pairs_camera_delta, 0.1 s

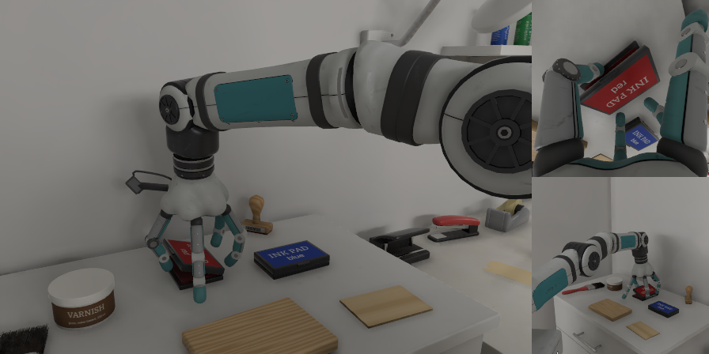R -110 127 699, -3 91 42, 89 -17 43, 85, tips 0 -51 147, 106 -35 135, 29 41 147, -30 42 146, -105 -34 136. Camera 1202, 0 -96 -27

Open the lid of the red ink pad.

position x=+3 y=-5 z=+0 rotation rx=+4.0 ry=+2.0 rz=-3.4 grip=-8 thumb thumb_x=+0 thumb_y=+4 thumb_z=+0 index index_x=+6 index_y=-2 index_z=-5 middle middle_x=-1 middle_y=-3 middle_z=+0 ring ring_x=+2 ring_y=-2 ring_z=+0 little little_x=-7 little_y=-2 little_z=-6
